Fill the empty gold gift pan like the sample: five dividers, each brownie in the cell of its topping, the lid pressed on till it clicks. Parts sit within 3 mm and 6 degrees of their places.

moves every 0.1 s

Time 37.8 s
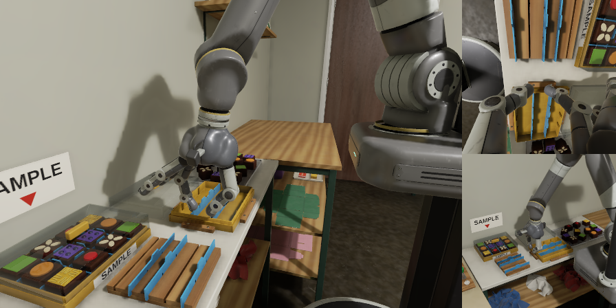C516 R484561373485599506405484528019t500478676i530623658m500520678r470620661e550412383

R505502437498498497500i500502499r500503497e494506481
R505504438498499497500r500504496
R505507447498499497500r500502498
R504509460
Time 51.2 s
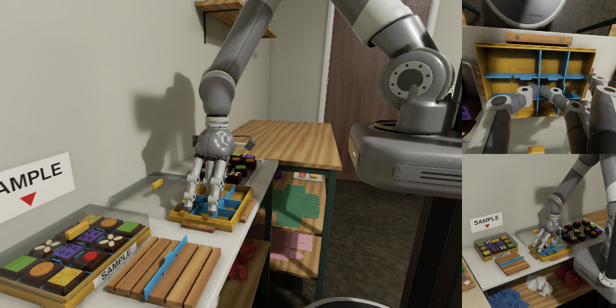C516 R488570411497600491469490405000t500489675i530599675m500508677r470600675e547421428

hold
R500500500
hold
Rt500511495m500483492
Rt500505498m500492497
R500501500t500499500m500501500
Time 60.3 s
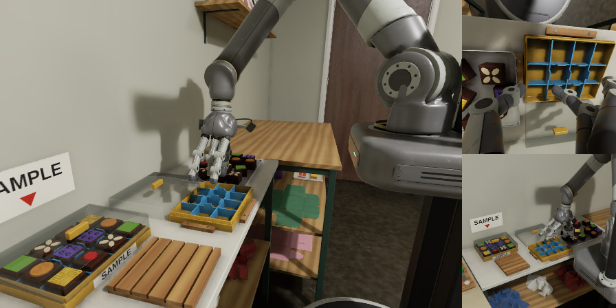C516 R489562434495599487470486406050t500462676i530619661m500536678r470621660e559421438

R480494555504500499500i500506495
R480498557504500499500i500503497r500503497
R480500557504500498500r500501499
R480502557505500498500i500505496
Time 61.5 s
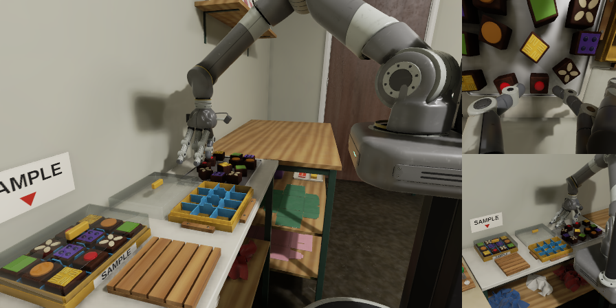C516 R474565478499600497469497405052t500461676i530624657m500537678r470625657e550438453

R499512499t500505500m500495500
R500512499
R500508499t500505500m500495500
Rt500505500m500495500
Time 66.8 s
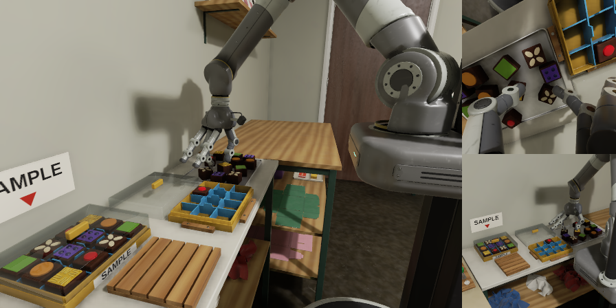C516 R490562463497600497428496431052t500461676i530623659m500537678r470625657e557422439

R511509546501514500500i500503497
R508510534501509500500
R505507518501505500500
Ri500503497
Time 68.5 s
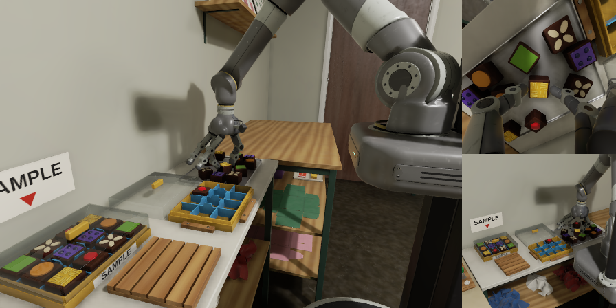C516 R493570475497600498420497441040t500467676i530624657m500531678r470625657e556428447

R500501500
Rt500501500m500498500
Rt500503499i500495504m500494498r500495504
R500499500i500493506r500493506
R500497500t500504499i500492506m500494499r500493506
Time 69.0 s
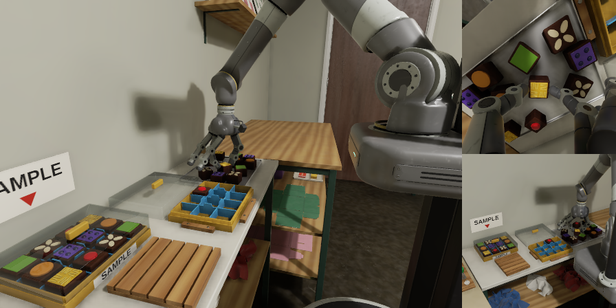C516 R493569475497600498420497441037t500468676i530621660m500529678r470621660e556428447

R500491500i500492506r500492506
R500485500t500504499i500492506r500492506
R500481500i500494505r500492506
R499478497500502500500t500504499i500493505m500495499r500492505
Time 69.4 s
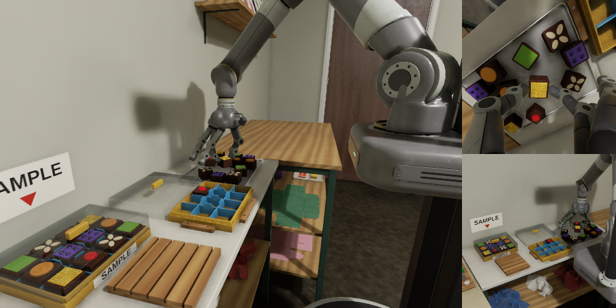C516 R493562475497600498419496441036t500469676i530611667m500528678r470611668e558425444

R496481482499510500500
R492486465499520500500
R489491452500529499500t500504499i500497501r500498501
R487495447500534499500
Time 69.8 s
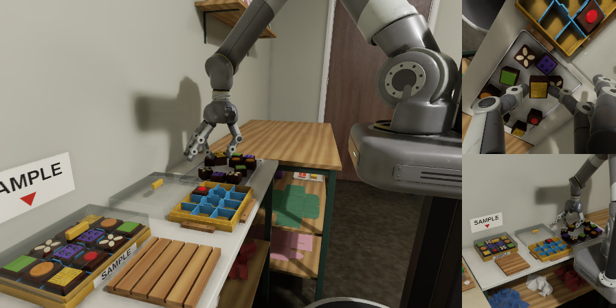C516 R489557458497600499404496473035t500469675i530606671m500528678r470606670e557419434

R488500447500535500500
R488503448500535500500e487494471
R489506452500531500500
R491510460499524500500
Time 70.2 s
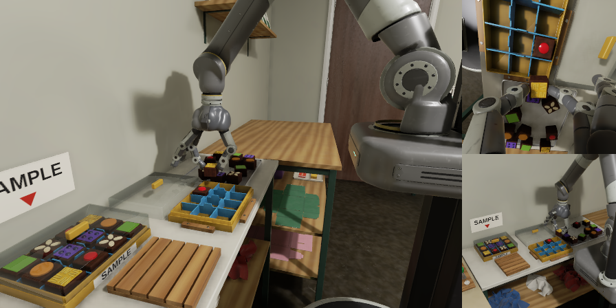C516 R483559436497600501402496522035t500470675i530605671m500528678r470605671e550416420

R494509474499514500500
R498504490500505500500
hold
hold
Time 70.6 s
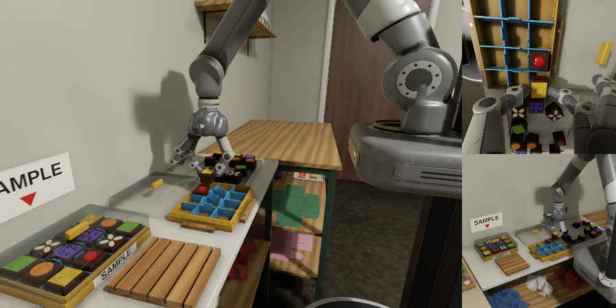C516 R482561432497600501405496530034t500470675i530605671m500528678r470605671e547417417

R500500501499500500500
hold
R500501500m500495499
R501505500500501500500
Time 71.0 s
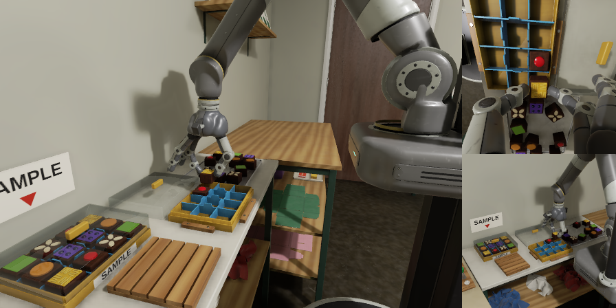C516 R482561432497600501405497531034t500470675i530605671m500527678r470605671e547417417

R501509500
R500515500
R500517500
R500511500
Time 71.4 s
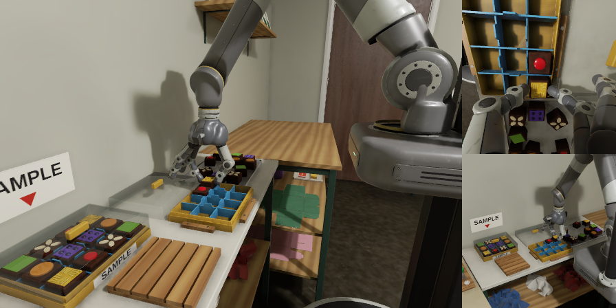C516 R482568432497600501405497531034t500470675i530605671m500527678r470605671e544420419

hold
hold
hold
Rt500503500m500496499
R500501500t500501500m500499500
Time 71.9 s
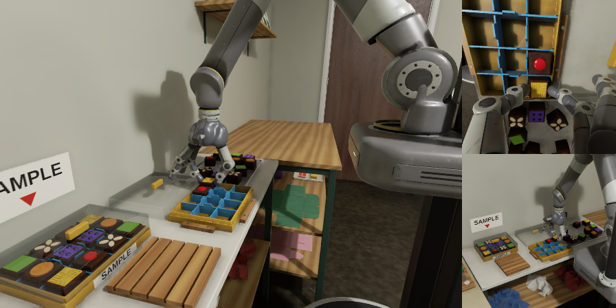C516 R482568432497600501405497531034t500470675i530605671m500527678r470605671e543420419

Rt500499500m500501500
R500501500t500497500m500502500
Rt500496500m500504500
R500498500t500495500i500501499m500505500r500501499
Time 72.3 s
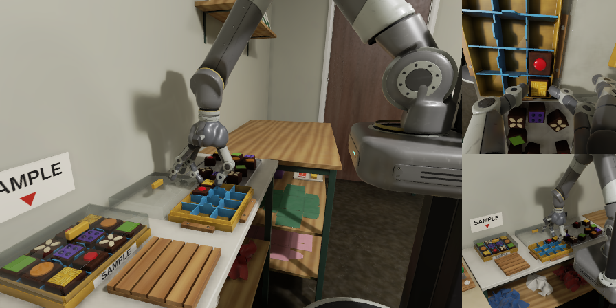C516 R482568432497600501405497531039t500467676i530605671m500529678r470605671e543420419

R500491500t500494500i500510494m500507500r500510494
R502486502500503500500i500512492r500513491
R512485517500515500500i500512492m500504500r500513491
R523486534500529500500t500498500i500510493r500510492
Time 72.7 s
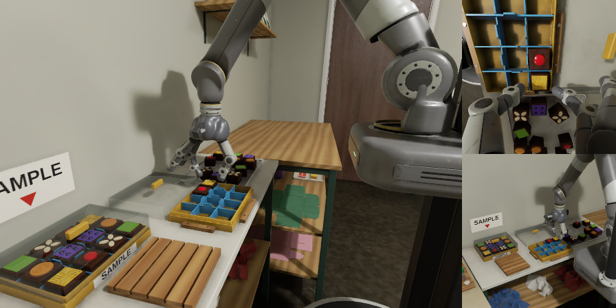C516 R483564433497600501407497536050t500462676i530614665m500536678r470615665e547417418

R529491542500539500500i500507494r500507494
R530497544500544500500i500505496
R529501544500545500500r500503498
R530505544500544499500i500505496
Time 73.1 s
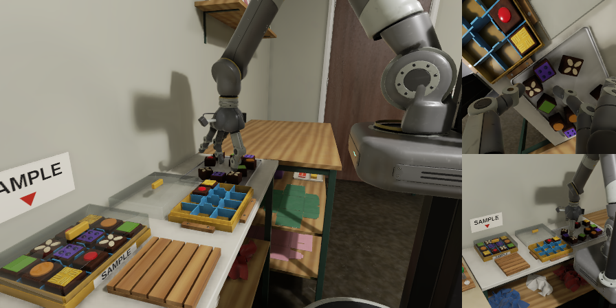C516 R498561454498600503452497588052t500461676i530622659m500537678r470624657e552415419

R527510539500537499500i500503497
R521512531501528500500
R512508518501515500500
hold
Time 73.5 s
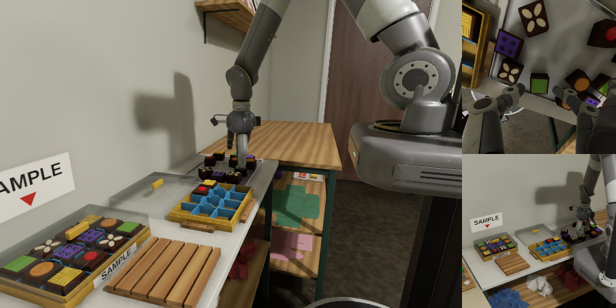C516 R508565467499600503494497600052t500461676i530625657m500537678r470625657e551417423

hold
hold
R499506500500500500500t500504500m500495500
R500511501500501500500t500505500
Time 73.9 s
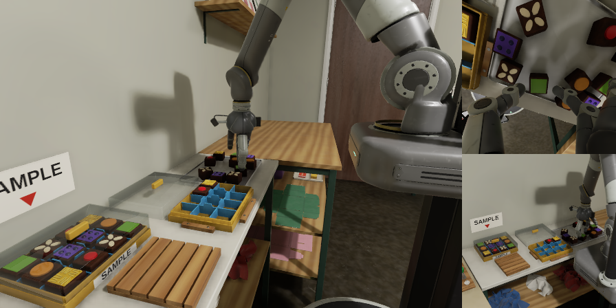C516 R508566467500600503494497600051t500462676i530625657m500536678r470625657e550418424

R500511500t500505500m500495500
R500508500t500505500m500495500
Rt500505500m500495500
R500501500t500505500m500495500
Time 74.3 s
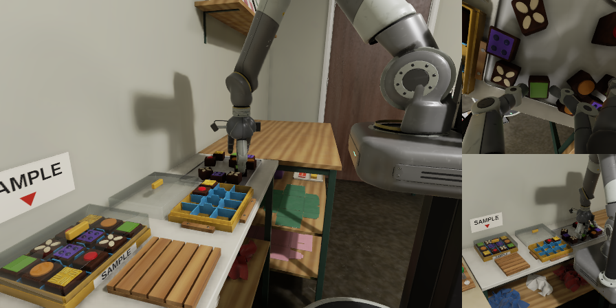C516 R508570468500600503495497600040t500467676i530625657m500530678r470625657e548420425

Rt500501499i500499501m500498499
Rt500503499i500495505m500494498r500497503
R500499500i500493506r500494505
R500496500t500504499i500493506m500494498r500492507
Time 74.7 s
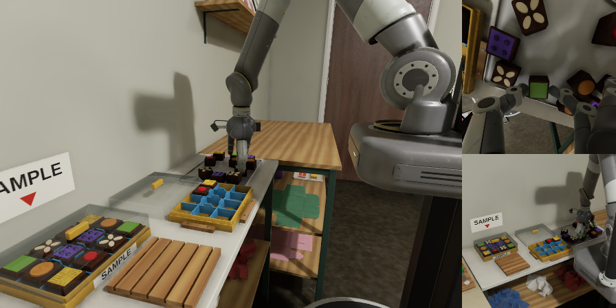C516 R508569468500600503495497600037t500468676i530620661m500529678r470621660e548420425

R500490500i500493506m500494499r500493506
R500485500i500493505m500495499r500493505
R500481500r500496503
R499479497
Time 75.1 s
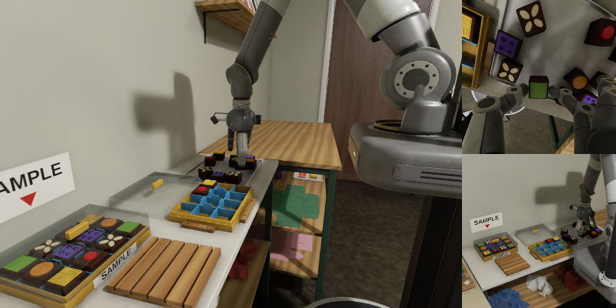C516 R508562467499600503495496600036t500469675i530612667m500528678r470614666e551417422

R490482480500502500500i500496502r500496502
R481487462500505500500i500495503r500497502
R475492448500507499500i500494503m500495499r500496502
R472495442500508499500r500495503e494497474
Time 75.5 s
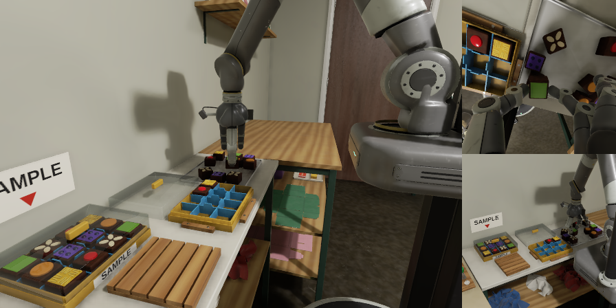C516 R498557450500600504503496600035t500469675i530606670m500527678r470610668e552413412

R471497440500509500500
R471499441500510500500
R470500441500510500500
R470502440499509500500
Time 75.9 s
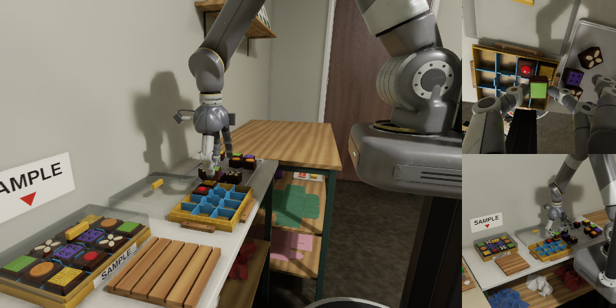C516 R484557423501600504518496598035t500469675i530605671m500527678r470606671e547414400

R471504440499509500500
R472505442499508501500
R476508450500506501500
R482508462500505500500
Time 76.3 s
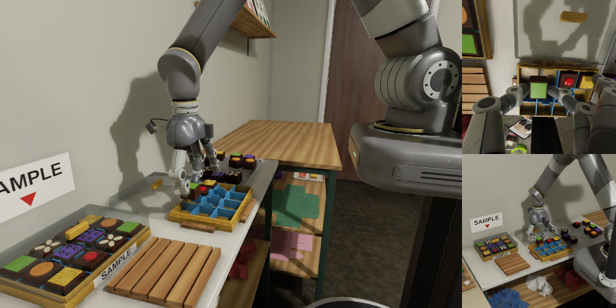C516 R473560400501600504529496596035t500469675i530605671m500527678r470606671e539418389

R490505480
R497502495
R500500501499500501500
hold
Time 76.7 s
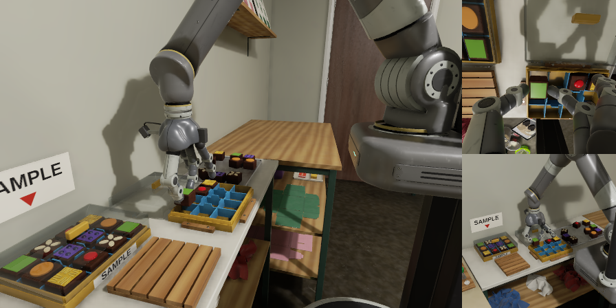C516 R471561396501600504531496595035t500469675i530605671m500527678r470606671e537420386

hold
R501504501
R500509501
R500515501500501500500
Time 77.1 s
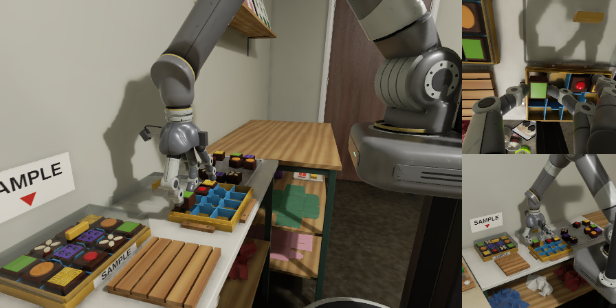C516 R471564397501600503531497595035t500469675i530605671m500527678r470606671e536420386

R500517500
R500511500
hold
hold
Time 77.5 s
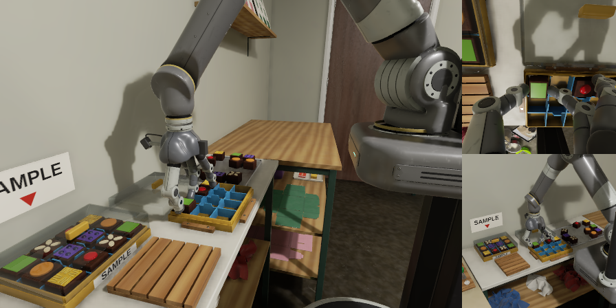C516 R471568397501600503532496595035t500469675i530605671m500527678r470606671e533423386

hold
R500500500m500497500
R501501500t500501500m500499500
Rt500499500m500501500
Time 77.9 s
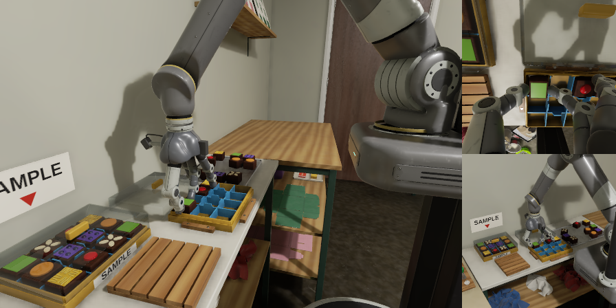C516 R471568397501600503532496595035t500469675i530605671m500527678r470606671e533423386

R500501500t500497500m500502500
R500500500t500496500m500503500
R500497500t500495500m500504500
R500491500t500495500i500510494m500507500r500509494
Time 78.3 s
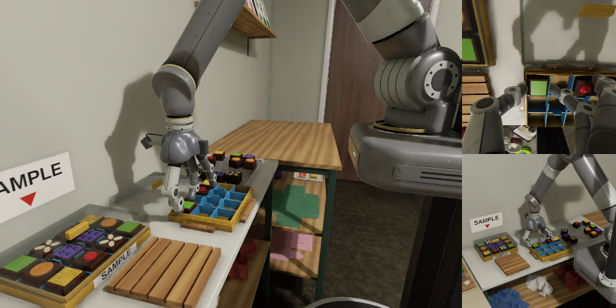C516 R471568397501600503532496595042t500465676i530605671m500530678r470606671e533423386

R500486504500501500500t500496500i500512492m500506500r500514491
R502486523500507500500i500513492r500515489
R503488545500514500500i500510493m500502500r500510492
R504492559500520500500i500508494r500506495
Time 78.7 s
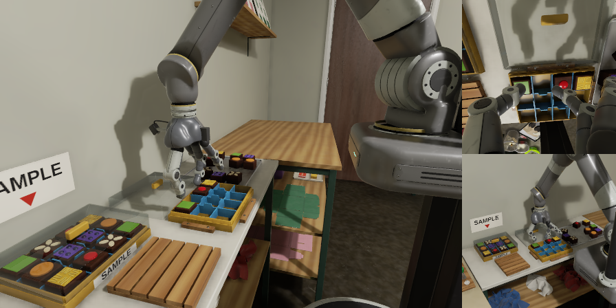C516 R472562407501600503542496591051t500462676i530620661m500536678r470621660e536420390

R505496564500524500500m500501500
R505499566500526500500r500502498e495505526
R505501566500526500500
R505503567500525500500i500501499
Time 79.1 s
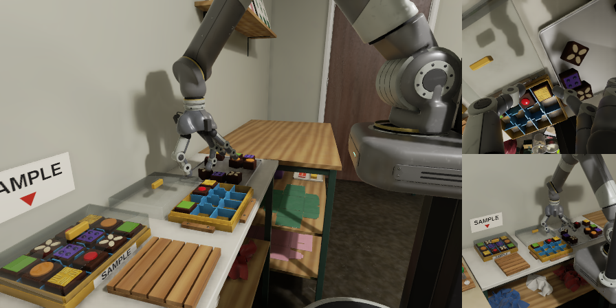C516 R475561436502600502573497568052t500462676i530624658m500537678r470624657e535422401

R504506564500524500500
R503509555500519500500
R503510542501513500500
R502506522501507500500
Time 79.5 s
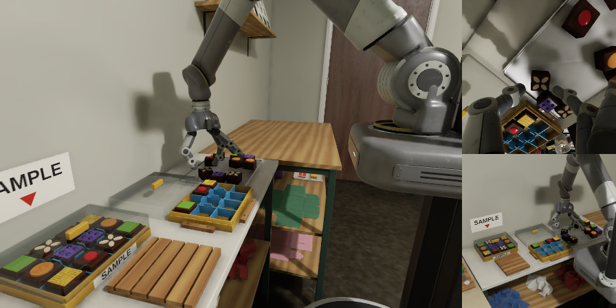C516 R477565461504600501591496542052t500462676i530625657m500537678r470625657e529429411

hold
R500500500
hold
R500501499t500504500m500496500
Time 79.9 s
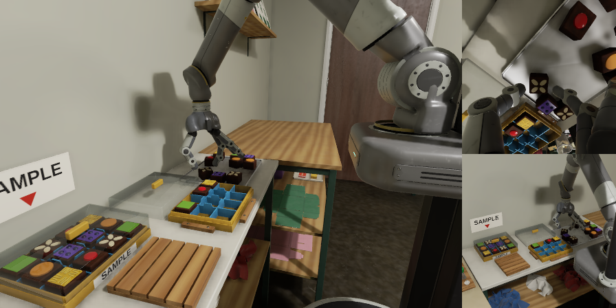C516 R477565462503600501591496542052t500462676i530625657m500537678r470625657e529429412

R500506499m500495500
R500511499t500504500m500495500
R500512500t500504500m500495500
R501508500t500504500m500495500
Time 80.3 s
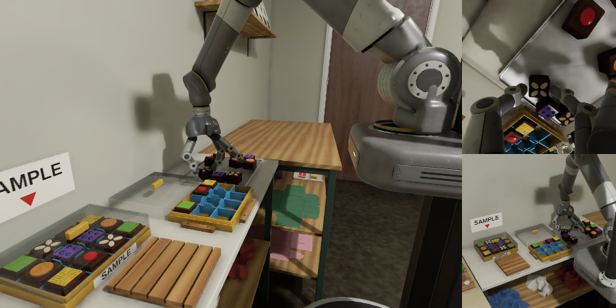C516 R477569461503600501591496542043t500466676i530625657m500531678r470625657e527431412

R501503500t500504500m500495500
Rt500499500m500499500
Rt500502499i500498502m500495498r500497503
Rt500503499i500494505m500494498r500493506
R500499500t500504499i500493506r500493506
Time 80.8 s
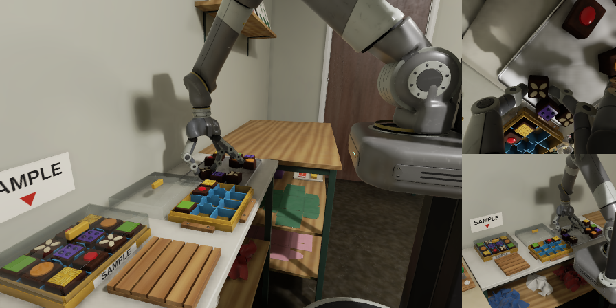C516 R477570461503600501591496542038t500467675i530623659m500528678r470622659e527432412

R500496500i500493506r500492506
R500491500i500492506r500492506
R500485500i500494504r500492506
R500480500i500497502r500492505
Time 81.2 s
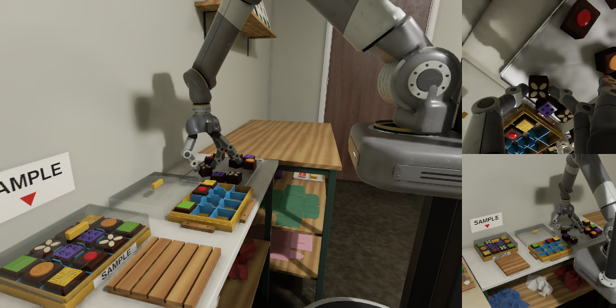C516 R477566461503600501591496542037t500468675i530613666m500528677r470613667e529430411

R501479498500499500500i500496502
R508482484500494500500i500495503
R516487469500487500500i500495503r500498501
R522491458500480500500i500496503
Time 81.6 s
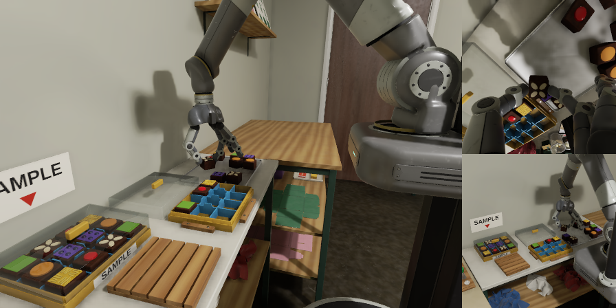C516 R481558454503600502586497551036t500468675i530608669m500527677r470607670e536422407

R526494452500476500500
R528497450500474499500
R528500449500473499500
R527503449500473499500
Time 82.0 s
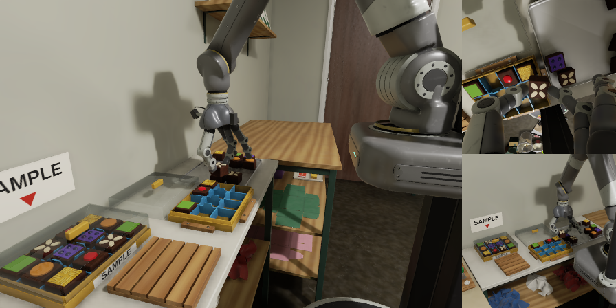C516 R492557432502600503560496580036t500468675i530606671m500527677r470606670e548413399

R526505452499475499500
R522508460499481500500
R517510470500487500500t500503500i500501499
R509506483500493499500
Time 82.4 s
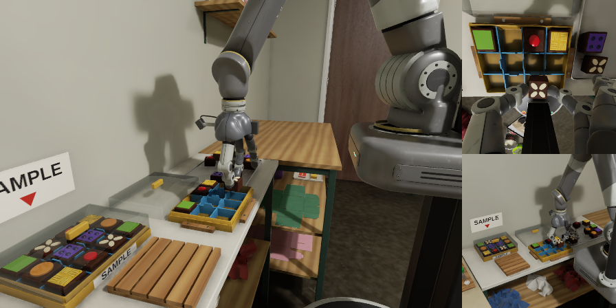C516 R502560414500600504532496595035t500468675i530606671m500527677r470606670e554409394

Ri500500499
Rt500504499i500499500
R500500501499501500500
hold
